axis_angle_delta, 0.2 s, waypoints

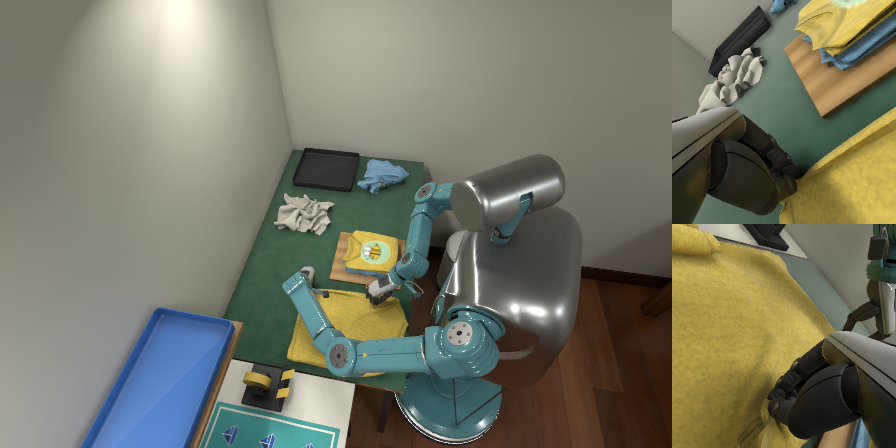R 334 28 17, 0 0 -100, 86 51 0, 0, tips 16 45 121, 20 55 124, 4 52 122. L 577 77 14, -1 2 -100, -42 91 2, 0, tips 13 -46 121, 20 -54 124, 5 -55 125. Base. Camera 164 594 1195, 30 -54 -78, -90 -43 -5

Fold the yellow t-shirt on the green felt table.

right position: -0.1 0.5 1.1; rotation: -0.14 0.05 0.99 1.9; thumb: 0.3 2.5 -1.3; index: -0.1 -2.0 -0.9; middle: 0.0 -0.6 -0.3
left position: 0.1 0.5 0.8; rotation: -0.79 -0.62 0.01 1.5; thumb: 0.7 -2.5 -1.3; index: 0.0 1.9 -0.9; middle: 0.0 1.1 -0.5
base: 0.0 0.0 0.0
